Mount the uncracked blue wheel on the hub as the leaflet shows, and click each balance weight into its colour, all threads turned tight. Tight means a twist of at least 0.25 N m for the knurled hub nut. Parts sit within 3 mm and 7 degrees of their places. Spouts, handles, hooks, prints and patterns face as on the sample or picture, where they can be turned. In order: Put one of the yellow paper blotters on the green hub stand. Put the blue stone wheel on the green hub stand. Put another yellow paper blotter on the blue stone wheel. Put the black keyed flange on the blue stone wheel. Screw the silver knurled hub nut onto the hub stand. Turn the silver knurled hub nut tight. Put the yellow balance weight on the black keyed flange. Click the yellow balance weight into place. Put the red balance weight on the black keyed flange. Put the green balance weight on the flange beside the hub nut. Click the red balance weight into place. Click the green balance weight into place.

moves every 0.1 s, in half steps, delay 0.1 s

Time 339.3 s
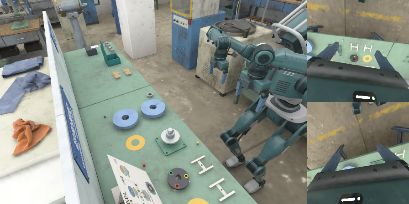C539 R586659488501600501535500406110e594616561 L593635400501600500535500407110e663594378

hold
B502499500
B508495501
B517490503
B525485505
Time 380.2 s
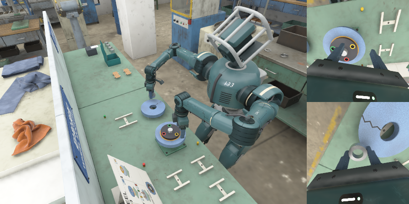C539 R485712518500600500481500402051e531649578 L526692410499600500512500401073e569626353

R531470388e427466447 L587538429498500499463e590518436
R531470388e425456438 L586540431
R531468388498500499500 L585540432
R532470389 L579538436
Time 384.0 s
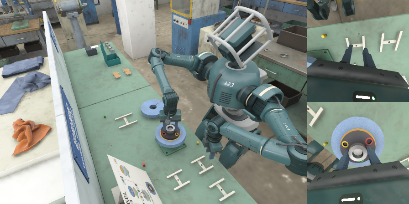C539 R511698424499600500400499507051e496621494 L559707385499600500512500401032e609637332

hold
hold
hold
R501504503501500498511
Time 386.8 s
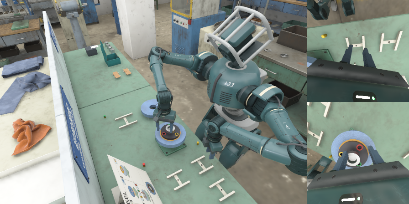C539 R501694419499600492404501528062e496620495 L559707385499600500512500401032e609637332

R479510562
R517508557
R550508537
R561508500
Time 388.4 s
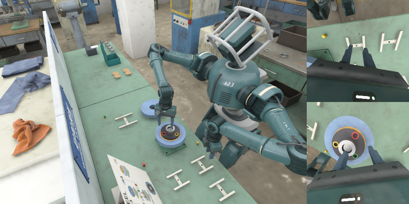C539 R507695427498600492404501528062e496619501 L559706385499600500512500401032e609637332

R477510442
R447510468
R433510506
R448510539
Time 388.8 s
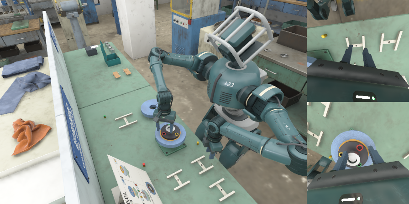C539 R501695419499600492404501528062e496621495 L559707385499600500512500401032e609637332

R481510563
R518508560e500484549
R550508537
R559508499
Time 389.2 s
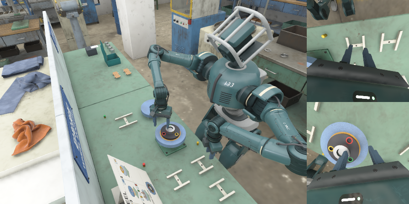C539 R501695430498600491404501528061e495620506 L559707385499600500512500401032e609637332

R552508461
R517510440
R475510441
R447510468
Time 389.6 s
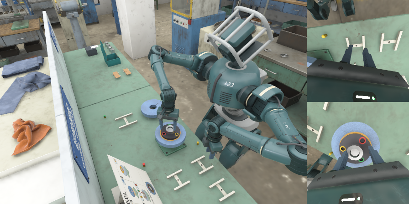C539 R507695422499600492404501528062e496619498 L559707385499600500512500401032e609637332

R433510506
R448510539
R479510562
R516508559e500484549
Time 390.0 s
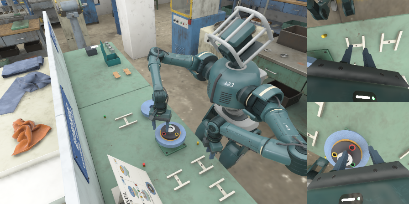C539 R497696425499600491404502528062e494622502 L559707385499600500512500401032e609637332

R550508537
R561508500
R552508461
R517510440
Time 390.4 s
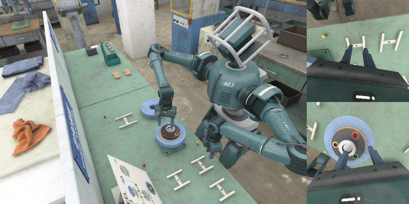C539 R506696428498600492404501528062e495619504 L559706385499600500512500401032e609637332

R475510441
R448510471
R438510509
R455504531
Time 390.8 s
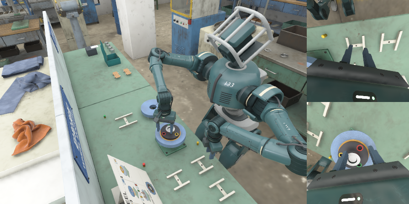C539 R500696420499600491404502528062e495622496 L559707385499600500512500401032e609637332

R481492531502500504500
R514486520505500503500
R550488507509500501500
R564502502511500497500e511482470
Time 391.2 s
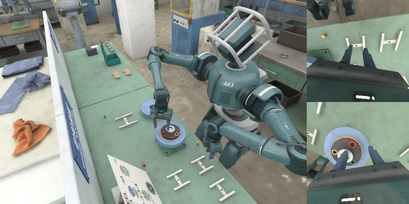C539 R502694424499600495404500528062e495620499 L558707385499600500512500401032e609637332

R558514500511500497500
R539524501508500498500
R521530501
R504526500
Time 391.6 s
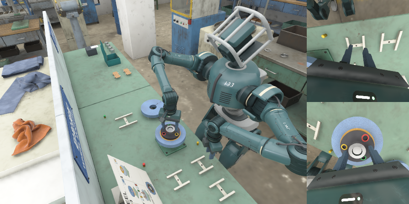C539 R511698424500600500404500528062e497619494 L559707385499600500512500401032e609637332

R500514500
hold
hold
hold
R500500500498500499478
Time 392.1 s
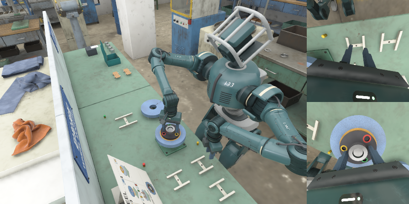C539 R511700424500600501404500528062e496621493 L559707385499600500512500401032e609637332

hold
hold
hold
hold
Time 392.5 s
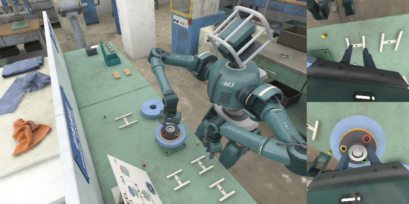C539 R511700424500600500404500528051e496621493 L558707385499600500512500401032e609637332

hold
R502500501500512500500
R502500501500534500500
R502500501501558498500
R502500501501580498500
